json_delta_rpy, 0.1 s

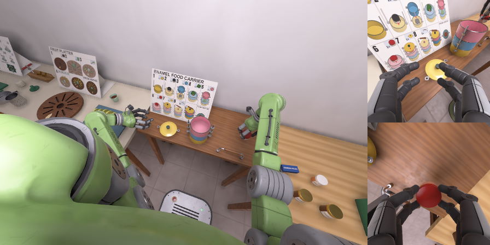R 545 -197 128, 1 0 -100, 56 -83 0, 37, tips 19 -26 146, 18 27 146, -18 27 146, -18 -27 146. L 449 359 149, 63 -53 -57, -64 -77 0, 39, tips 19 27 147, 18 -27 147, -18 -27 147, -18 27 147. Base. Camera 99 23 777, 52 17 -84, 32 -95 0

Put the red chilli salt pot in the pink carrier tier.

{"right": {"position": {"x": -2.9, "y": 19.9, "z": 13.9}, "rotation": {"roll": 0.1, "pitch": 0.2, "yaw": 1.1}, "grip": 0.17}}
